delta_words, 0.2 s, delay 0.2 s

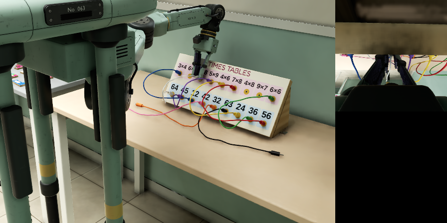R 139 476 1474, -20 95 -25, 78 0 -62, 12. Base. Camera 636, 1 40 92, 100 -3 0

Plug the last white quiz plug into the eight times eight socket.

R left 1 near 1 tipaway 0 open 14 B500500500
